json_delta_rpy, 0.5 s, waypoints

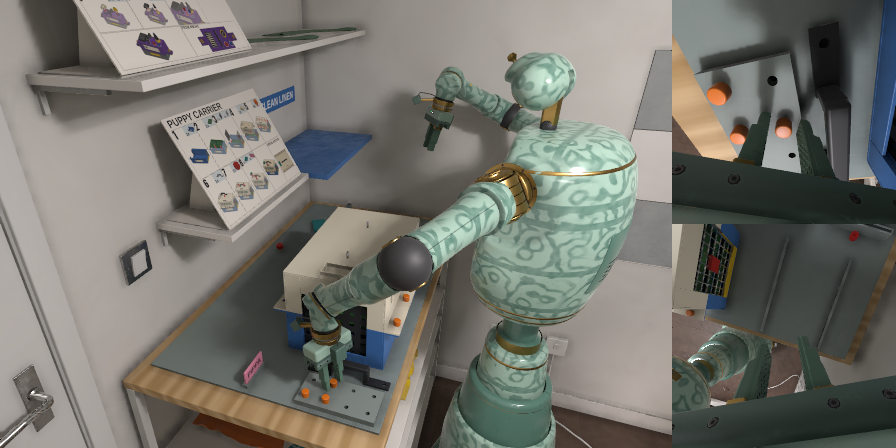R 444 -182 1278, 16 19 -97, 77 -64 0, 31. L 249 539 916, -13 2 -99, -9 -100 -1, 30. Base. Camera -286 1127 1728, 59 -67 -45, -76 -65 -1

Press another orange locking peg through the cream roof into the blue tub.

{"right": {"position": {"x": -0.1, "y": -0.1, "z": 0.0}}, "left": {"position": {"x": -0.4, "y": 0.2, "z": 16.5}, "grip": 0.00}, "base": {"forward": -0.1, "left": -0.1, "turn_left": 0.0}}
